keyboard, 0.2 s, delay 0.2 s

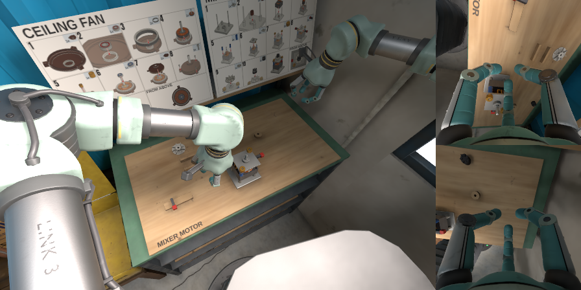R 298 485 568, -17 97 19, 99 15 7, 30, tips 0 -23 146, 20 11 147, -19 11 147. L -25 530 277, -14 99 9, -94 -16 29, 27, tips 0 21 147, 19 -11 147, -19 -11 147. Base. Camera 683, -1 82 58, 100 1 0

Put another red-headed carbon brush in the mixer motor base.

L> a37 f15 s20 i2 q3 l1 x1
